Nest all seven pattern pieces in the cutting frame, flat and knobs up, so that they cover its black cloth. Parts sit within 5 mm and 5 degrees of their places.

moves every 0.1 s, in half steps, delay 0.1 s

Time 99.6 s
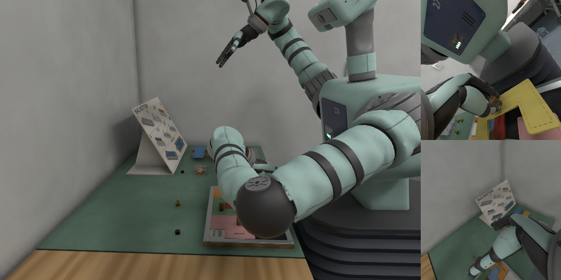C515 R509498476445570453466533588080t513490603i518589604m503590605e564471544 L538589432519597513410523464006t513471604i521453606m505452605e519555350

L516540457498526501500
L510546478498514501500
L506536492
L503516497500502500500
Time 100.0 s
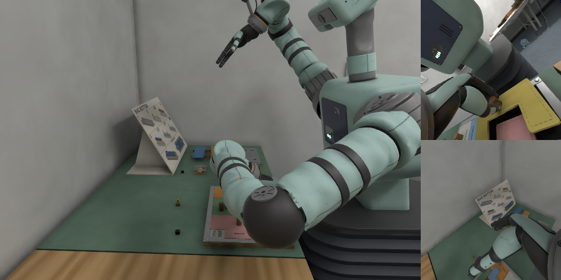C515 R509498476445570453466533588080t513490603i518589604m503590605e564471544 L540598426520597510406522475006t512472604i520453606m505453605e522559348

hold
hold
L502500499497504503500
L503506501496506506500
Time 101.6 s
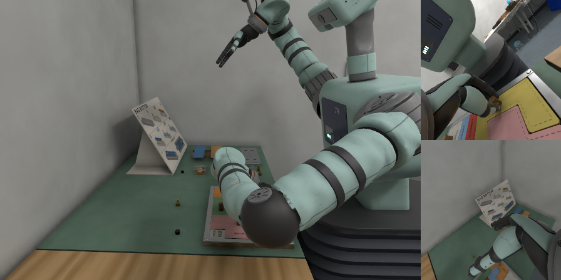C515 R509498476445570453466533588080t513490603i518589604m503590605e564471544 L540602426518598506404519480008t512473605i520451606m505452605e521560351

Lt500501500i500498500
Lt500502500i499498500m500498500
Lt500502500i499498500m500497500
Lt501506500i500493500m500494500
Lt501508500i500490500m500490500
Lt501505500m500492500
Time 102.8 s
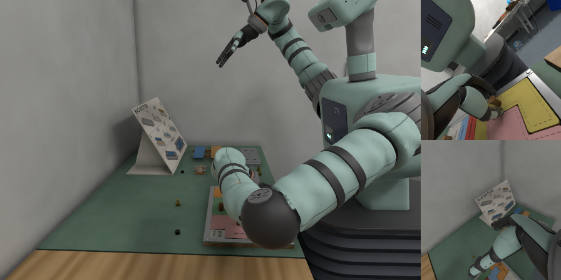C515 R509498476445570453466533588080t513490603i518589604m503590605e564471544 L540603426518598506404519480027t513480604i520441605m505441605e521560351

L502444499500498500500
L502430499500490500500
L504426499500480500500
L503438497500472500500
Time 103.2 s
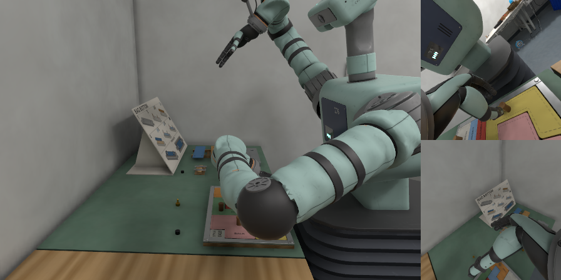C515 R509498476445570453466533588080t513490603i518589604m503590605e564471544 L540591426517598507405518474027t513481605i520441605m505441605e519552348

L501456497499470498500
L502462499499468498500
L502462499500466500500
L502464499500468500500
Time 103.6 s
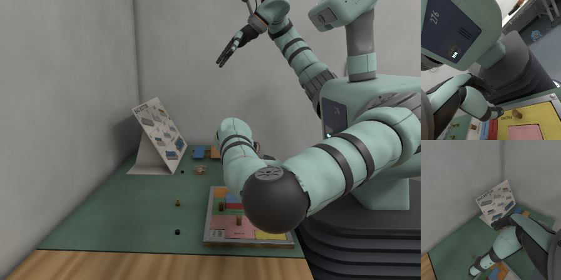C515 R509498476445570453466533588080t513490603i518589604m503590605e564471544 L540581426515598510414518452027t513481605i520441605m505441605e522547341

L504464499502468499500
L504466499502470499500
L502468499500472500500
L502474499500476500500
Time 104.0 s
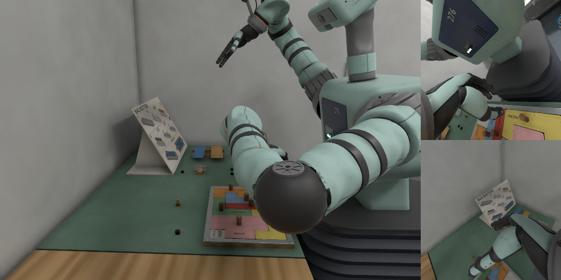C515 R509498476445570453466533588080t513490603i518589604m503590605e564471544 L540573426512598514428518433027t513481605i520441605m505441605e525542335

L502480499500484500500
L503488501500492500500
hold
hold
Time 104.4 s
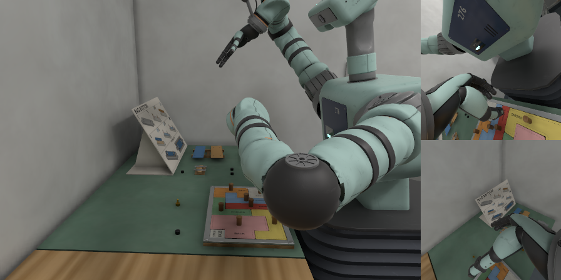C515 R509498476445570453466533588080t513490603i518589604m503590605e564471544 L540570426510598515435518426027t513481605i520441605m505441605e526540333

hold
hold
hold
hold
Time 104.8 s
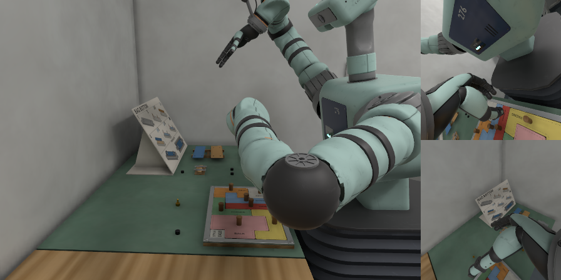C515 R509498476445570453466533588080t513490603i518589604m503590605e564471544 L540570426510598515435518426027t513481605i520441605m505441605e526540333

hold
hold
hold
hold
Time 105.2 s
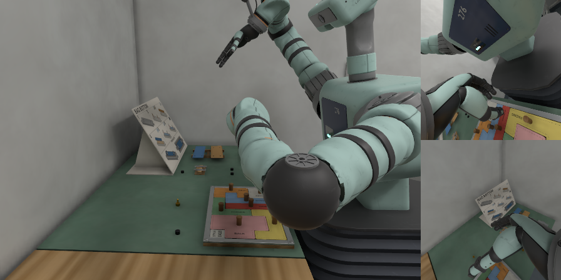C515 R509498476445570453466533588080t513490603i518589604m503590605e564471544 L540570426510598515435518426027t513481605i520441605m505441605e526540333

done
